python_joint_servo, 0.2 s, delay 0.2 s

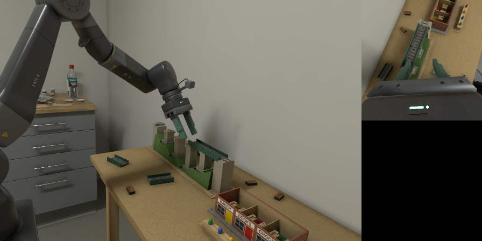R joints -16 38 81 -37 62 99, 637 -13 161, 22 -49 -85, -91 -41 0, 58. Torso joints 440. Base. Camera 159 -662 419, 55 80 -26, 83 -55 6
arm.servo_j([-0.276, 0.655, 1.412, -0.643, 1.082, 1.736])
arm.gripper.move(0.058)
torso.move(0.440)
base.move(0.000, 0.000, 0.000)

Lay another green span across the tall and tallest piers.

arm.servo_j([-0.250, 0.571, 1.602, -0.576, 0.832, 1.463])
